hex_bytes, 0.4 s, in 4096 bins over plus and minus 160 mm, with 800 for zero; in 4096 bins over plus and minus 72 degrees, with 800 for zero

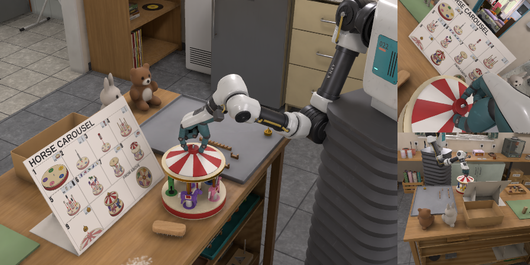R -17 866 1279, -2 100 -1, -97 -2 22, 18, tips 15 24 124, 16 69 126, 6 45 63, -10 43 56, -22 42 51. Base. Camera 1860, 0 54 84, 100 0 0

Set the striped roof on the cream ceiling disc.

800800800800800800B827FD7C38017F88568028008018568027E08517FF7E7837800800800
